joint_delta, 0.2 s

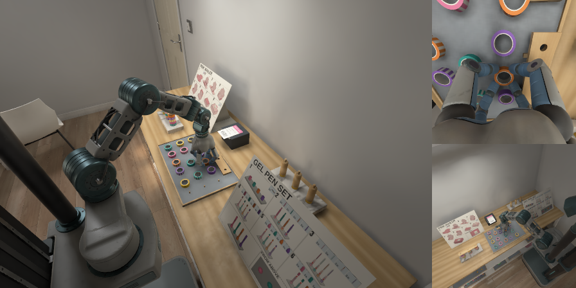R joints -90 69 47 88 0 45 68, 477 322 27, 0 0 -100, 67 -74 0, 36, tips 0 -27 157, 27 0 157, 0 28 157, -28 0 157. Torso joints 581. Base. Camera 218 -404 757, 31 71 -64, 89 -44 -5

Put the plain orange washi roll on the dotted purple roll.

R501498485501500514502485t500506498i490500496m500491497r509500496 B500500500
